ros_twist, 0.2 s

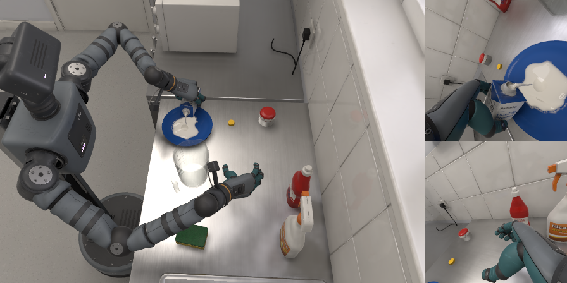R 606 -45 145, -3 82 -58, 100 4 0, 81, tips 15 -1 124, 21 95 126, 4 95 126, -12 95 122, -27 96 106. L 416 291 63, 8 40 -91, -98 17 0, 48, tips 16 -14 125, 24 -77 126, 6 -77 125, -10 -43 56, -22 -42 51. Camera 545 -541 1059, -3 54 -84, 100 5 -1

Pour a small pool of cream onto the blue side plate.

right_twist: {linear: {x: 0.000, y: 0.000, z: 0.000}, angular: {x: 0.00, y: 0.00, z: 0.00}}
right_gripper: {position: 0.081}
right_thumb: {thumb_x: 0.000, thumb_y: 0.000, thumb_z: 0.000}
right_index: {index_x: 0.000, index_y: 0.000, index_z: 0.000}
right_middle: {middle_x: 0.000, middle_y: 0.000, middle_z: 0.000}
right_ring: {ring_x: 0.000, ring_y: 0.000, ring_z: 0.000}
right_little: {little_x: 0.000, little_y: 0.000, little_z: 0.000}
left_twist: {linear: {x: 0.000, y: 0.000, z: 0.000}, angular: {x: 0.00, y: 0.00, z: 0.00}}
left_gripper: {position: 0.034}
left_thumb: {thumb_x: 0.000, thumb_y: 0.000, thumb_z: 0.000}
left_index: {index_x: 0.000, index_y: 0.000, index_z: 0.000}
left_middle: {middle_x: 0.000, middle_y: 0.000, middle_z: 0.000}
left_ring: {ring_x: 0.000, ring_y: 0.000, ring_z: 0.000}
left_little: {little_x: 0.000, little_y: 0.000, little_z: 0.000}
